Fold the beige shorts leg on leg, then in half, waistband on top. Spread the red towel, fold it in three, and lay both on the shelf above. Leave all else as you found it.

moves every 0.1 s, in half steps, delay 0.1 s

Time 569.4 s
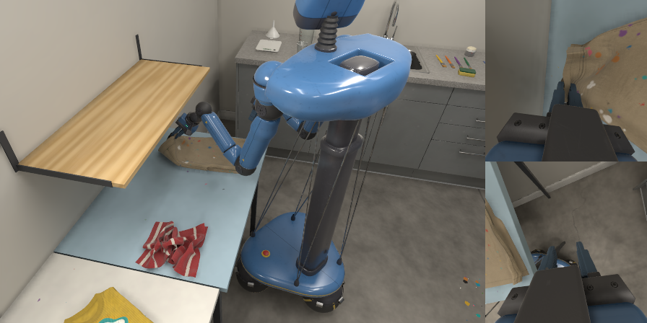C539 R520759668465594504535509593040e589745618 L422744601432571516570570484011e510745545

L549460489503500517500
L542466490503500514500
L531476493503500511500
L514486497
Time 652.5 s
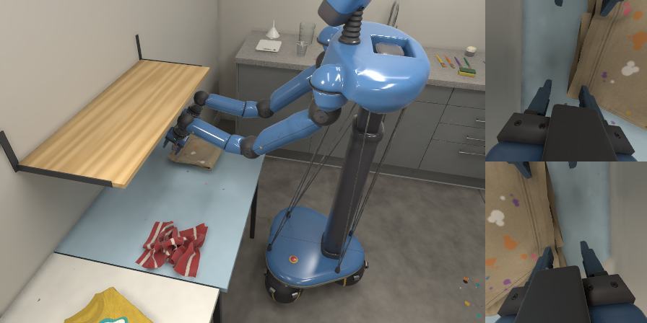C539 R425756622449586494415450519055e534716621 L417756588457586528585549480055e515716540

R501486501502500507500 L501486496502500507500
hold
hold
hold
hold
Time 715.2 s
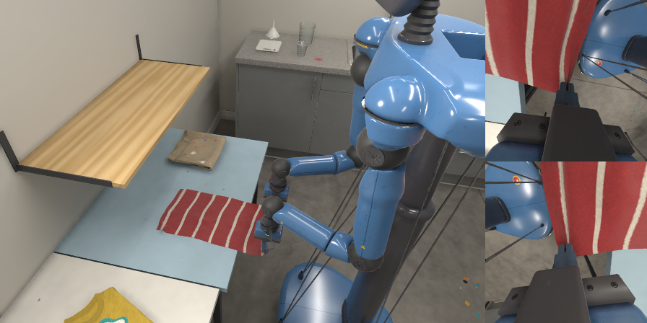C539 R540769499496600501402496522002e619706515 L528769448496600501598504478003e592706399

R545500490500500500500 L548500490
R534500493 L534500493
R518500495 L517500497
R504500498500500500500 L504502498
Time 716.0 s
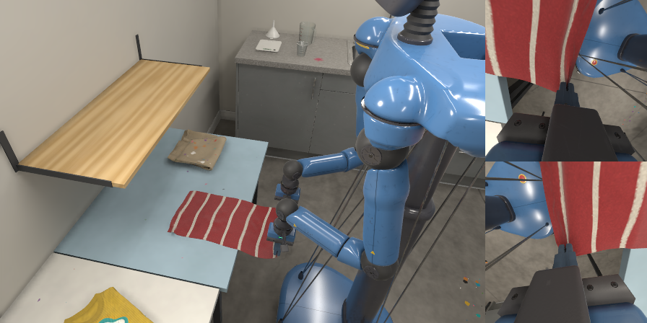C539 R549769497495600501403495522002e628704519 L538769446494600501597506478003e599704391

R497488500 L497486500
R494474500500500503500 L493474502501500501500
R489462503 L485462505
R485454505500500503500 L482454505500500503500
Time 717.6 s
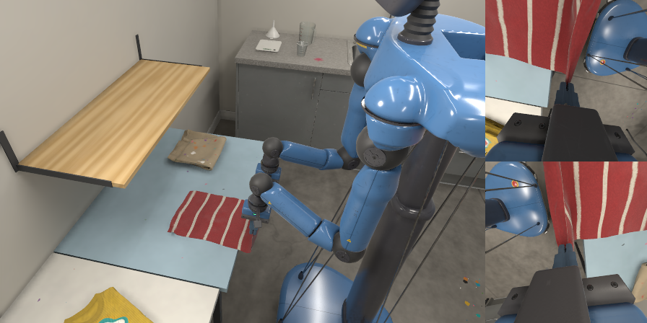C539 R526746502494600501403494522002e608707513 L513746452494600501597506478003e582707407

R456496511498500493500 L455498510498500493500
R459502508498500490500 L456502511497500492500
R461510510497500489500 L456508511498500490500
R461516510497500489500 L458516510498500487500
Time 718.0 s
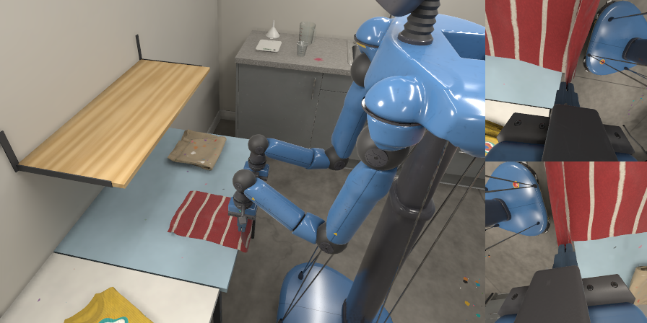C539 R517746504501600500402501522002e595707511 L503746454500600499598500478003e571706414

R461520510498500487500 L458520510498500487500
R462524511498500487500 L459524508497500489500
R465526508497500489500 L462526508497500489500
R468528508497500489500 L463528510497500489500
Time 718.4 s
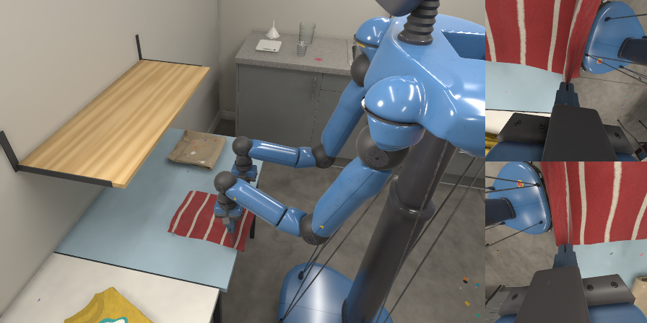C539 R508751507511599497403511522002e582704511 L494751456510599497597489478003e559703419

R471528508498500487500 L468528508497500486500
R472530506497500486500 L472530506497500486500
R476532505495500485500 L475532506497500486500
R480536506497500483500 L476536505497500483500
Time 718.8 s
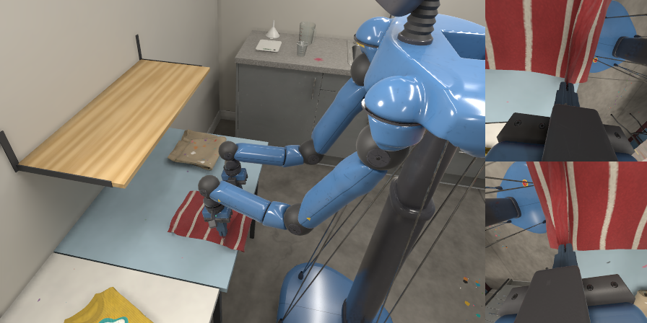C539 R502758508522597495405522521002e570700512 L487758458521598495595478479003e547699424

R482540505498500484500 L478540506497500483500
R483540503497500486500 L480540506497500486500
R487534502495500487500 L486534503497500489500
R493524502498500490500 L493526502498500490500e451454520
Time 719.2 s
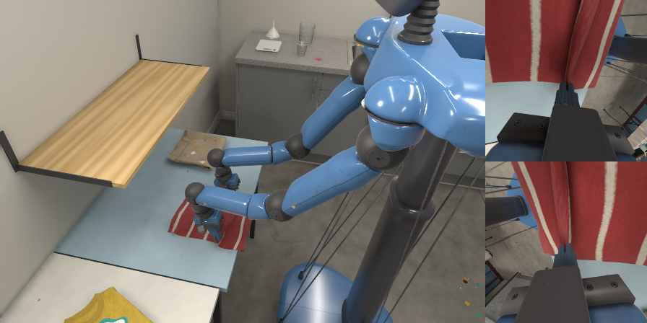C539 R498767509534594492408535520002e557694513 L482767459533594492592466479003e533690430

R499512501 Le472470512
L501502499
hold
hold
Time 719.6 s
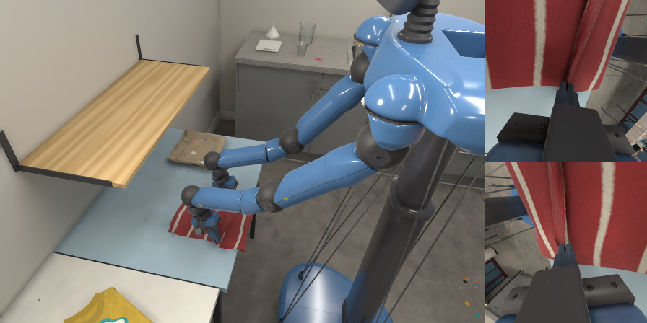C539 R497769509537593492410538520002e551689513 L481769460536593492591463480003e527683433

hold
hold
R499500504 L500500503
R499502507 L502502507499500501500
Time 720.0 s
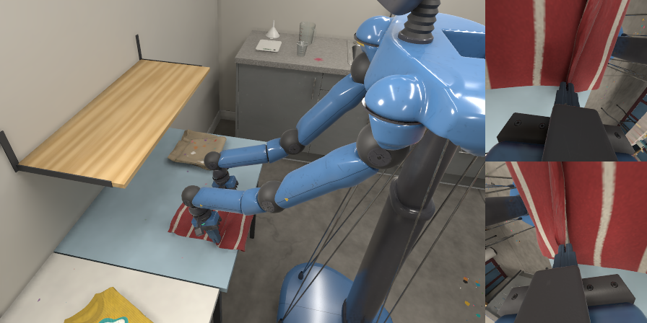C539 R497769509536593492409537520002e552689513 L481769459536593492591463480003e527683433

R499502510500500503500 L502502510500500503500
R500502508 L502500507
R500500506 L502500504
hold
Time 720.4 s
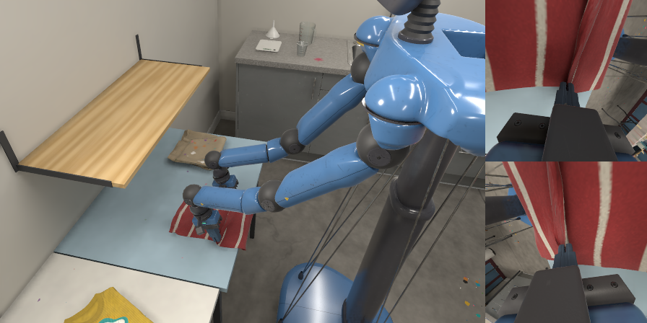C539 R497770511535593492409536520002e552690514 L482770461535593492591464480003e527683434

hold
hold
R497500500502500504507 L497500500502500504506
R494498500502500510523 L493500502502500510522
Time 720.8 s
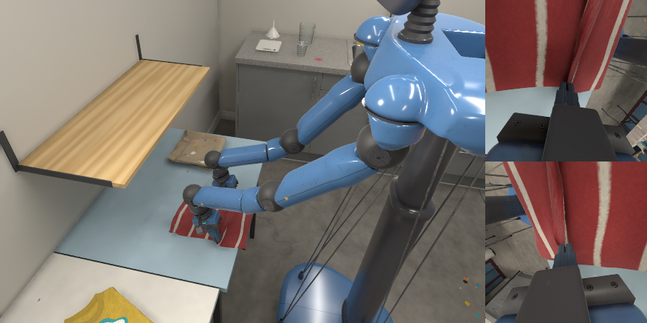C539 R497770511535593492409536520002e552689514 L481770461535593492591464480003e527683434

R490498502503500514500 L490498502502500516500
R486498503505500518524 L486496503505500518524
R479498505503500517500 L482498505505500515500
R473500505503500514500 L476498505503500514506
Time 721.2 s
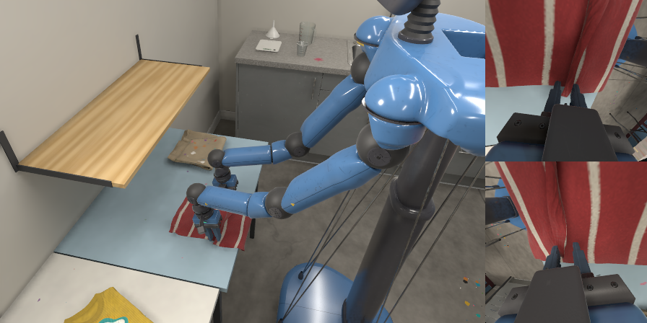C539 R494769512524597495405524521027e557693513 L479769462524597495595476479027e533688431

R468500508503500514500 L473500505503500514500
R463500510502500513500 L472500506503500514500
R462498508502500513500 L472498506502500513500
R466498507503500511503 L475498506502500513500
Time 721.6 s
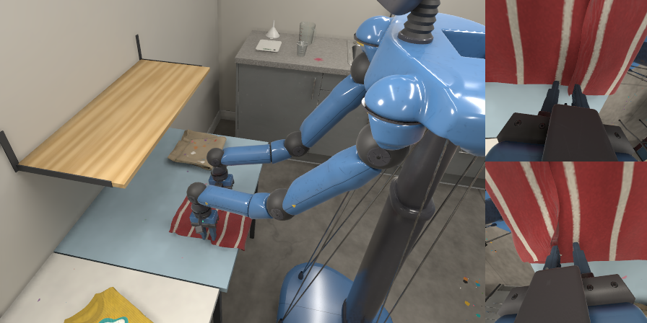C539 R486769514514599496403515521027e556692514 L473769463514599497597486478028e534689431

R472496506503500511500 L478496506503500511500
R475492506502500510500 L480492503503500508500
R478484506502500507500 L480484503502500507500
R478478506502500507500 L483478503502500507500
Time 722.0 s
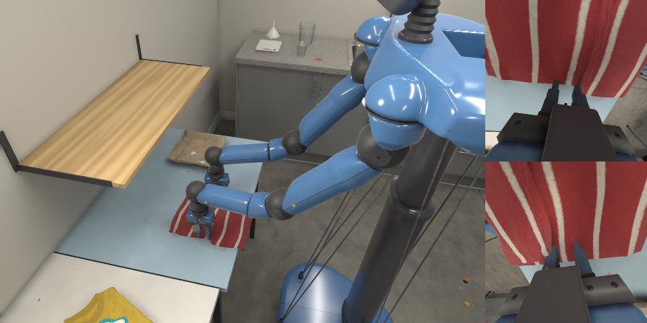C539 R480768515507600498403507522030e554691514 L468768464506600498597494478028e534689431

R480474506502500507500 L486472503502500507500
R485470505502500507500 L487470502502500507500
R489472503 L487474502
R492480503502500504500 L493482502500500503500
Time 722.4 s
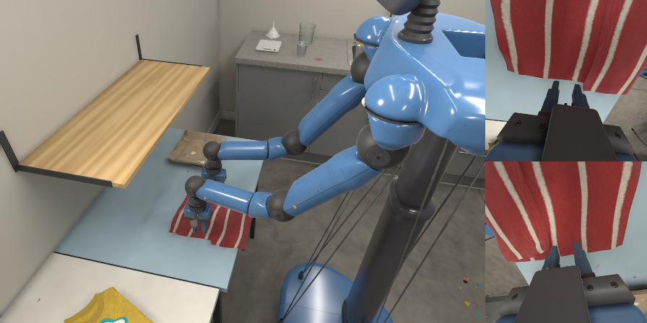C539 R476762516502600499402502522030e554691514 L464762465501600500598499478028e535690430

R494490503 L497490500
R500498500 L500496500
hold
hold
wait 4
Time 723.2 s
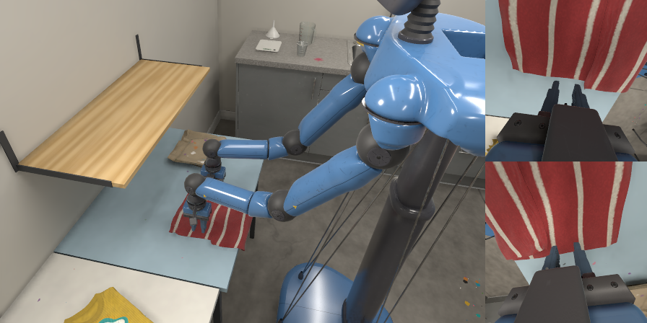C539 R475760517500600500402500522030e554691514 L464760465500600500598500478028e535690430

B501500500
B506499500
B513498500
L499502501 B519496500
B523495500
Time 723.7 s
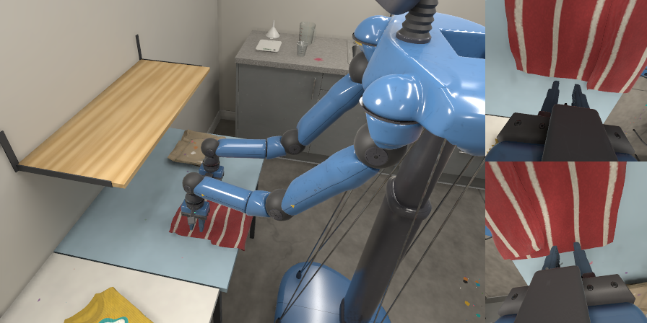C539 R472760518500600500402500522030e552691515 L461759466500600500598500478028e532690431

B527495501
B529495501
B528495500
B526495500
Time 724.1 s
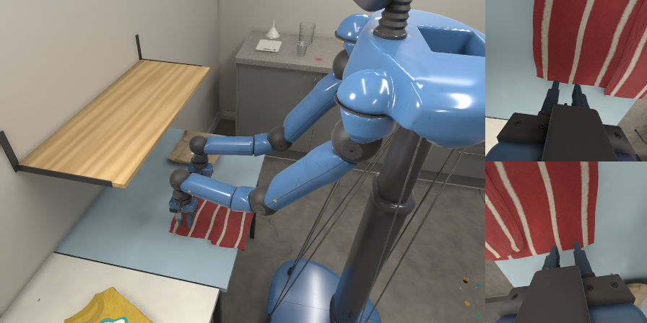C539 R460760523500600500402500522030e541691520 L449760471500600500598500478028e521690436

B523496500
B520497500
B514497500
B508498500
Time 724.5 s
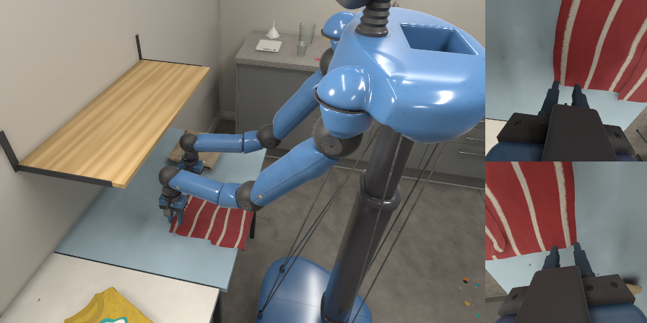C539 R450760527500600500402500522030e531691524 L439760475500600500598500478028e511690440

hold
hold
hold
hold
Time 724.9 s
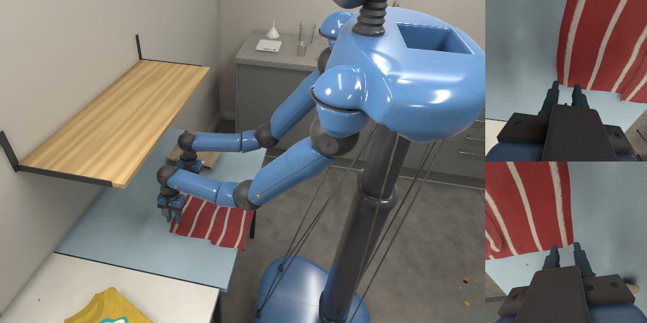C539 R450760527500600500402500522030e529691525 L439760476500600500598500478028e509690441

hold
hold
R500506500 L500506500
R504510498 L503510500
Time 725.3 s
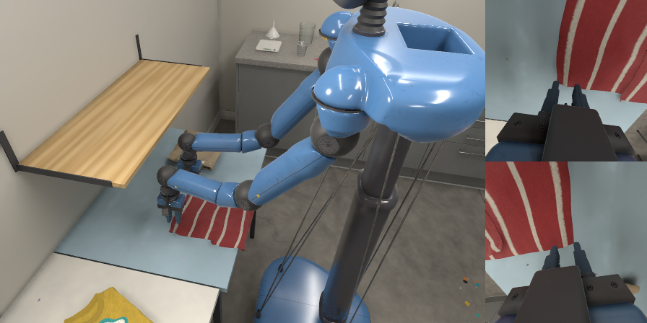C539 R449760527500600500402500522030e529691524 L438760476500600500598500478028e510690441

R506514497 L504514498
R507518496 L503518500
R506522497 L501522499
R504524498 L500522500
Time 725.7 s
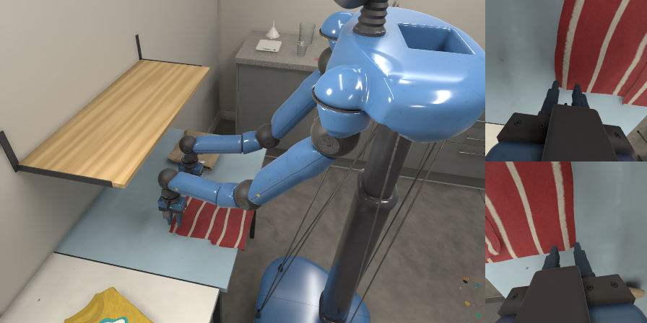C539 R451764526500600500402500522030e529691524 L439764475500600500598500478028e509690441

R503524500 L500524500
R501522499 L500522500
R501520499 L501522499
R500520500 L501520499
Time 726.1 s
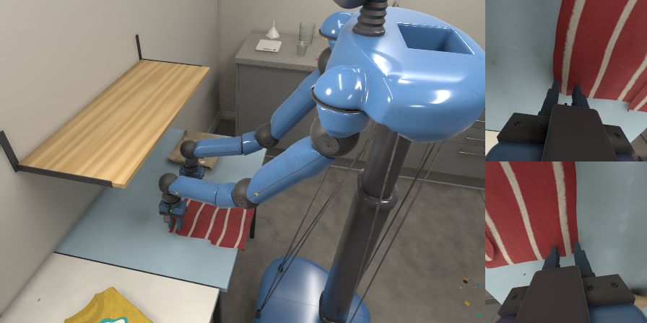C539 R451770526500600500402500522030e529691524 L439770475500600500598500478028e508689441

R500518500 L500518500
R500512500 L500512500
R500506500 L501506501
R501506501500500500497
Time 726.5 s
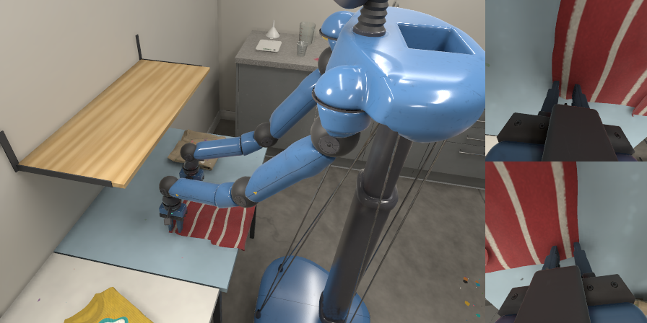C539 R451772526500600500402500522030e527690524 L439772475500600500598500478028e507688442

hold
hold
hold
hold
R500506500500500500496 L501506499501500499496
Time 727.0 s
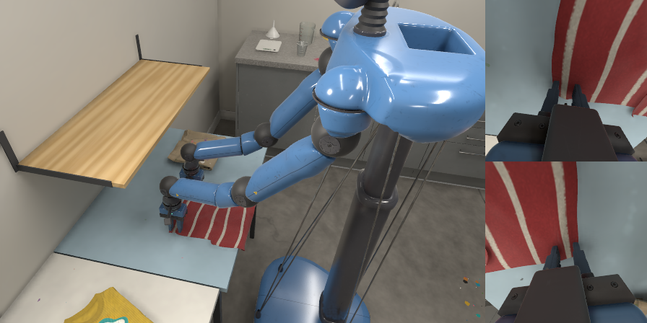C539 R451772526500600500402500522027e527690524 L439772475499600500598500478028e507688442

hold
hold
L503506500499500499500
hold
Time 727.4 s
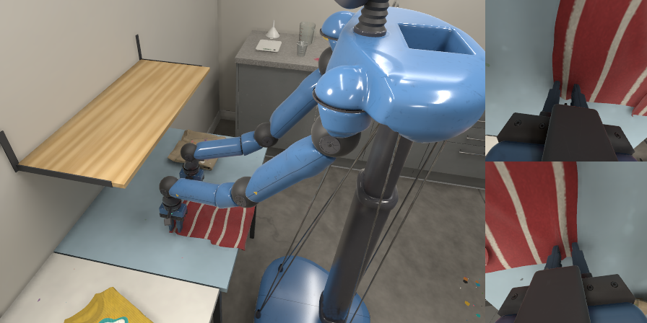C539 R451772526500600500402500522024e527690524 L439772475500600500598500478024e507688442

L500506500
hold
hold
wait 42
R503506500500500500494 L500506500500500500494
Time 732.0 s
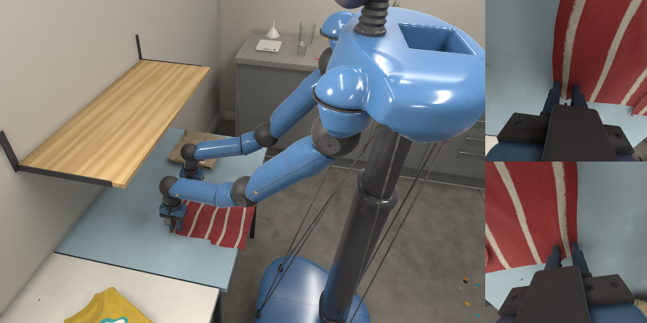C539 R451772526500600500402500522024e527690524 L439772475500600500598500478024e506687442

hold
L501506499500500500494
hold
R500506500
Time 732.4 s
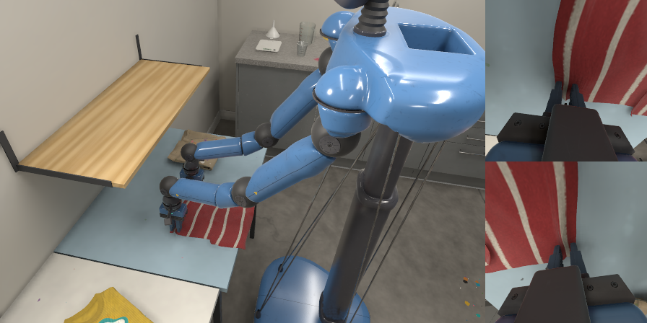C539 R451772526500600500402499522018e527690524 L439772475499600500598501478019e507688442

hold
R500506500499500499493 L500506500500500497493
hold
L500506500500500500500
hold
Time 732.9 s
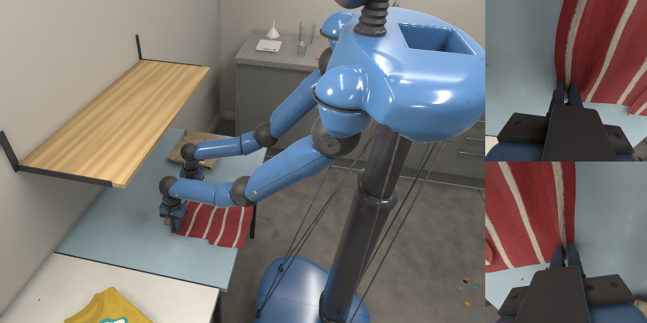C539 R451772526500600500402500522012e527690524 L439772475500600500598500478012e506687442

hold
R501506501500500500496 L501506499500500500496
hold
hold
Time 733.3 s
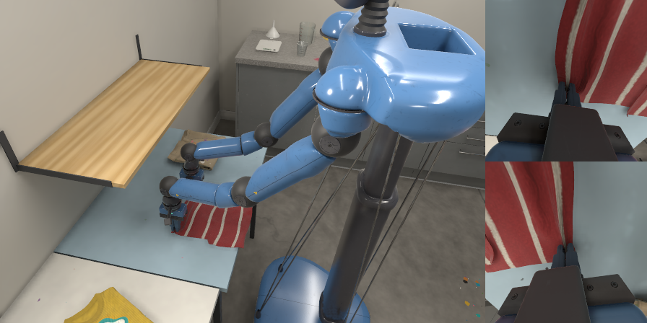C539 R451772526500600500402500522006e527690524 L439772475499600500598501478007e507688442

hold
R501506501501500499495 L501506499499500499495
hold
hold
